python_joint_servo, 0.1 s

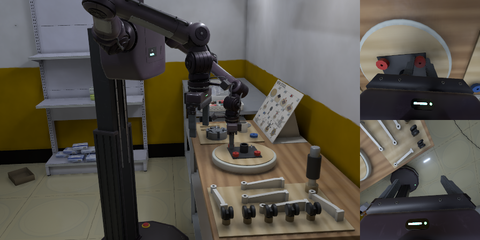R joints -43 126 31 112 -64 17 139, 442 -321 337, 0 0 -100, 0 -100 0, 110. L joints 37 45 -67 88 -69 -34 136, 408 223 66, 0 0 -100, -29 96 0, 27. Torso joints 850. Base. Camera 798 -1302 693, -38 88 -30, 92 39 -3
right.servo_j([-0.758, 2.206, 0.548, 1.953, -1.112, 0.297, 2.420])
right.gripper.move(0.110)
left.servo_j([0.650, 0.784, -1.170, 1.537, -1.201, -0.587, 2.371])
left.gripper.move(0.027)
torso.move(0.850)
base.move(0.000, 0.000, 0.000)

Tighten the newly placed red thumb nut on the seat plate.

left.servo_j([0.651, 0.784, -1.171, 1.537, -1.201, -0.587, 2.367])
left.gripper.move(0.000)
